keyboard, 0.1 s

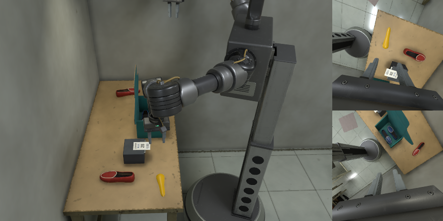R 45 546 1600, 0 99 -14, -92 6 39, 30. L -35 896 951, 0 100 0, -99 0 -13, 50. Base. Camera 1158, 0 61 80, 100 -1 0

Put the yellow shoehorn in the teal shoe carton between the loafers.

L> d3 f27 s6
